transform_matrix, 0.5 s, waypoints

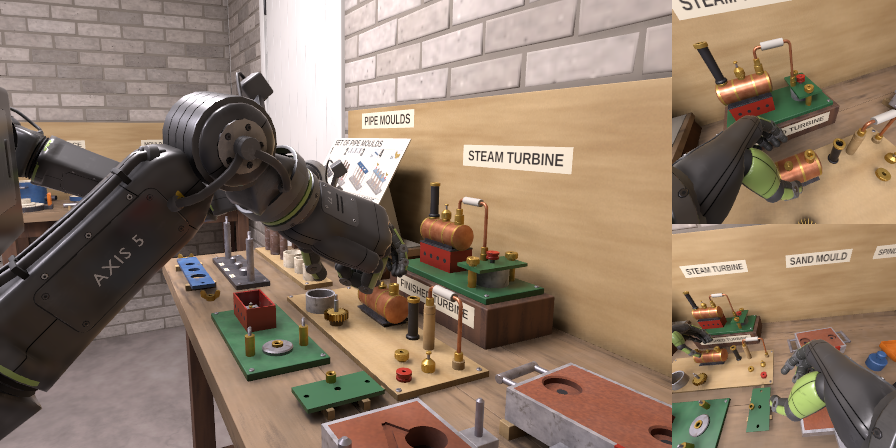R 465 -360 1053, 21 61 -76, 94 -33 -1, 21, tips 15 21 125, 15 72 125, 6 43 74, -10 40 66, -22 40 59. L 680 -63 950, -1 -47 -88, -100 1 0, 63, tips 15 -8 124, 21 -85 126, 4 -86 126, -12 -86 122, -27 -88 109. Camera 252 -819 1196, 40 90 -18, 91 -41 -1
right matrix: 0.258 0.943 0.212 0.465 0.718 -0.334 0.611 -0.360 0.646 -0.005 -0.763 1.053; gripper: 0.021; thumb: 0.015 0.021 0.125; index: 0.015 0.072 0.125; middle: 0.006 0.043 0.074; ring: -0.010 0.040 0.066; little: -0.022 0.040 0.059
left matrix: -0.009 -1.000 -0.007 0.680 -0.883 0.011 -0.468 -0.063 0.468 0.002 -0.883 0.950; gripper: 0.063; thumb: 0.015 -0.008 0.124; index: 0.021 -0.085 0.126; middle: 0.004 -0.086 0.126; ring: -0.012 -0.086 0.122; little: -0.027 -0.088 0.109

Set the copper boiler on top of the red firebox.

right thumb: 0.015 0.022 0.125; middle: 0.006 0.044 0.074
left matrix: -0.011 -1.000 -0.002 0.680 -0.883 0.011 -0.470 -0.063 0.470 -0.003 -0.883 0.898; index: 0.021 -0.086 0.126; ring: -0.012 -0.085 0.122
